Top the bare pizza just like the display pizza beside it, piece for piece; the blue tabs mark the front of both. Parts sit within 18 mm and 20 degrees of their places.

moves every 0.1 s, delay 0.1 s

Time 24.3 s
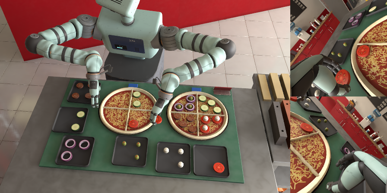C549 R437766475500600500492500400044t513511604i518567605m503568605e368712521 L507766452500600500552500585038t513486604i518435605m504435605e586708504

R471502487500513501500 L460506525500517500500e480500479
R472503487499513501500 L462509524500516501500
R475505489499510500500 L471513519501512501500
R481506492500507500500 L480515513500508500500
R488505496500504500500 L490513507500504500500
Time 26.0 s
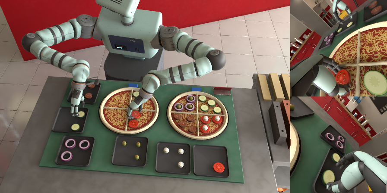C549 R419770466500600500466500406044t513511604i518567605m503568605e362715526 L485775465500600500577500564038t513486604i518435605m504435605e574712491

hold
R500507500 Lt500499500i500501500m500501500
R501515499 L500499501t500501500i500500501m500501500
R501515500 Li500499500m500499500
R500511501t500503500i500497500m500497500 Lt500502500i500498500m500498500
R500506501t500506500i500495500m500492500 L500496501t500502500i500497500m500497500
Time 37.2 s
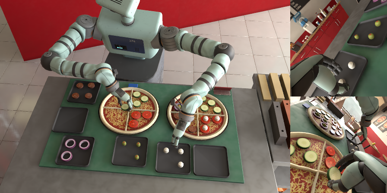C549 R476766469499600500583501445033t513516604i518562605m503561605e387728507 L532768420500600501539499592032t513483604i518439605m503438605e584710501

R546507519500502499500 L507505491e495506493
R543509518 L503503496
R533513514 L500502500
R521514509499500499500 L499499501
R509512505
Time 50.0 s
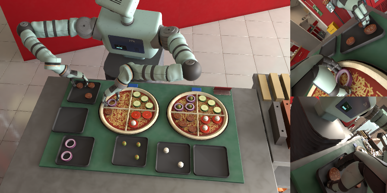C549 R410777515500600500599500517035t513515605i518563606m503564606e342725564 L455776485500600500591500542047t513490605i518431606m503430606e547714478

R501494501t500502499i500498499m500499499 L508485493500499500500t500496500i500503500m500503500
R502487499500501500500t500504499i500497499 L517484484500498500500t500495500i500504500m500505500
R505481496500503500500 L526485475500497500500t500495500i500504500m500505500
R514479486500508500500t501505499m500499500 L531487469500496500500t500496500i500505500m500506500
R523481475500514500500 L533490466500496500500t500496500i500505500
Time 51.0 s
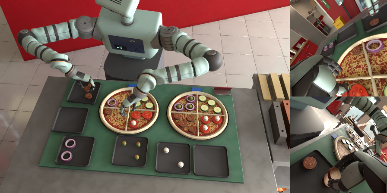C549 R425766497500600501599500484030t513518604i518561605m503561605e347727546 L480766459499600501586500551031t513483604i518438605m503439605e571711489

R530497467499518500500 L534497466499496500500
R530499467499519499500 L533499467500496500500i500499500
R529500467499519499500 L533499466500496500500
R529502467499518500500 L534500466499496499500m500500499
R529504467498518500500 L534501466499496499500
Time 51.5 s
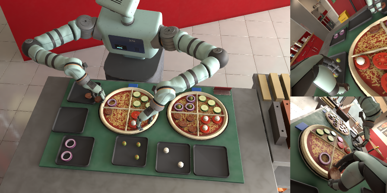C549 R441766479500600501588500452030t513518604i518561605m503561605e359727528 L498765439499600501582500558032t513483604i518438605m503438606e577712494

R529506467498518500500 L533502467499496500500
R528509469499518500500 L531503468499496500500
R523513474499515500500 L527505472500496500500
R516516481499511500500 L522506478
R508515490 L514506487499499499500
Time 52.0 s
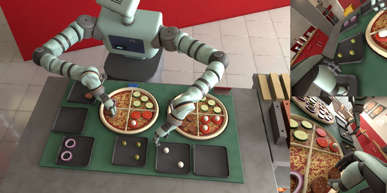C549 R456770461500600501568501427030t513518604i518561605m503561605e375728514 L516768421499600501577500563032t513483604i518438605m503439605e578716493

R501511498 L506504494499499499500
L501501499
R499500502t499503500i500496500m501498500 L500499501
Re501498499
hold
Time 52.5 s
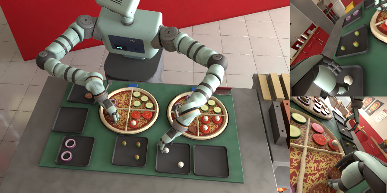C549 R458775459500600500565500424030t513518604i518561606m503561605e378731512 L520771417500600500577500564032t513483604i518438605m503439605e577718493

L499498501
hold
Rt501505499i499498499
R498499501 L498498502
R498499501 L497497501
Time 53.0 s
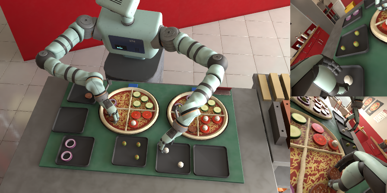C549 R458776459500600500565500424030t512517605i518560606m504560605e378730512 L520771417500600500577500564032t513483604i518438605m503439605e577718492

hold
hold
hold
Rt501502500i500498500m500499500 L499507502e496500497
R499499502t500501500i500499500m500499500 L499515502t500498500i500503500m500502500e497503498
Rt500499500i500501500m500501500 L499514502i500502500m500501500e497509496
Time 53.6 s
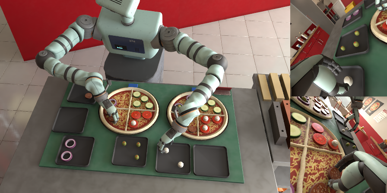C549 R458776459500600500565500424030t513518605i518560605m504560606e378730512 L520772417500600500577500564032t513483604i518438605m503438605e577718492

Rt500498500i500502500m500502500 L499511502t500497500i500502500e498507498
R500497501t500498500i500503500m500503500 L500505502t500496500i500504500m500504500e497504497
R500494501t500497500i500503500m500503500 L499500501t500491500i500505500m500509500
R498489503t500498500m500503500 L499499501t500496500i500505500m500504500
R495486506500499500500 L499497502t500496500i500505500m500505500
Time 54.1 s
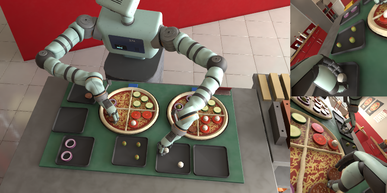C549 R458775459500600500565500424036t513515605i518563606m504563606e378729512 L520777417500600500577500564022t513478604i518443605m503444605e577720492

R489484513500495500500t500498500i500502500m500503500 L499493502t500500499i500501500m500501500
R481483521500491500500 L499487503t500497499i500501499
R475486528500489500500 L494480513499504500500
R472489532500488500500 L489476525499508500500t500495499i500502499m500502499
R471493534500487500500 L485478535500511500500t500496500
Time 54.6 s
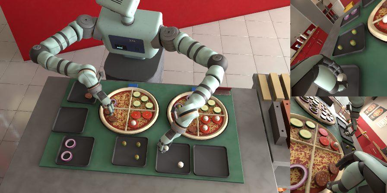C549 R450768467500600500573500432041t512513605i518566606m504567606e368725519 L519773419500600500578500562019t513477604i518445605m503445606e578718493

R471495534501487500500 L482484542501513500500
R471498533501487500500 L481490545501514500500
R471500533501487500500 L480494546500515500500
R471502532501487500500 L480498547501515500500
R473503531501488500500 L480500547501514500500
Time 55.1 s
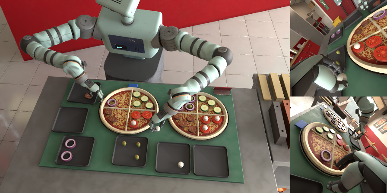C549 R435766484500600499587500451041t512512605i518566606m504567606e353725536 L509766440500600499591500542018t513477605i518445605m503445605e584714499

R478505526501490500500 L480503546501514500500
R483507520501493500500 L482507543501513500500e500500501
R489507513500496500500 L486511533501510500500e498500498
R495505507 L491514522501506500500
R498503502 L496512511
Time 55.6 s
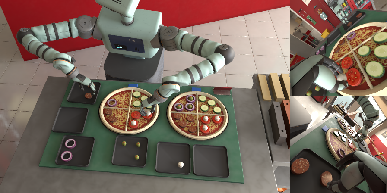C549 R424770496501600499594499465041t512512605i518566606m504567606e346725550 L499769463500600499598500520018t513477605i518445605m503445605e585713501

L499508504
hold
L500500501
hold
hold
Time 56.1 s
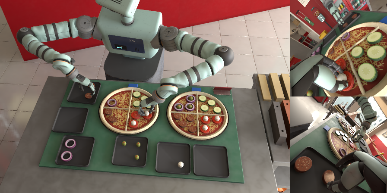C549 R423771497500600500594500465041t512512605i518566606m504567606e345725551 L498774465500600500598500518018t513477605i518445605m503445605e585714501

hold
hold
L501499501
R501499501
L501498500
R501498501
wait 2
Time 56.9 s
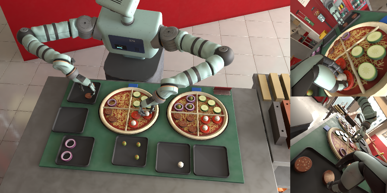C549 R424771497500600500594500465041t512512605i518566606m504567606e345725550 L499774465500600500598500518018t513477605i518445605m503445605e585715501

R500507501 L500500502t500498499i500501500m500501500
R500515501 Lt500499500i500501500m500501500
R500515501 Lt500501500i500499500m500499500
R500510501t500504500i500497500m500496500 L500498501t500502500i500498500m500498500
R500505501t500506500i500494500m500494500 L500495501t500502500i500497500m500497500
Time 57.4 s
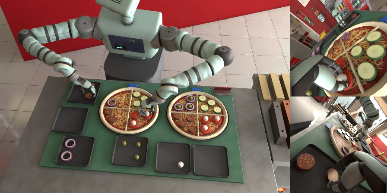C549 R424776497500600500594500465041t512512605i518566606m504567606e345728550 L499774465500600500598500518020t513478605i518445605m503445605e585715501

Rm500494500 L501492501t500499500i500500499m500500499
R500497501t500505500i500494500m500494500 L501487499t500505500i500495500m500495500
R500494501t500501500i500498500m500499500 L503482495499499500500
R501488500t500504499i500498499m500499499 L509484484499493500500
R504483499500502500500 L515488473500487500500
